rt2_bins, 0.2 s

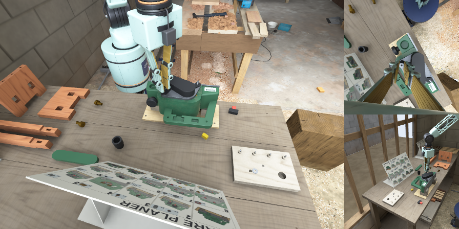R 413 -571 199, 0 0 -100, 64 77 0, 16. Camera 535 -1018 582, -13 62 -77, 99 16 -4

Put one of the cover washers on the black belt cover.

0 128 128 123 128 128 128 234
